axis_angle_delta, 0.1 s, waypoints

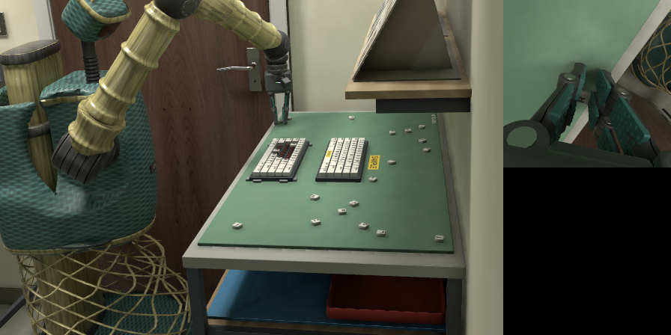R 583 157 31, 0 0 -100, -99 -14 0, 16. Base. Camera 804 -1936 600, -14 93 -33, 99 13 -7

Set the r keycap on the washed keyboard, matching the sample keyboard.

position: 0.0 0.0 0.4; rotation: 0.18 -0.31 0.93 0.4; gripper: 1.0
base: 0.0 0.0 0.0
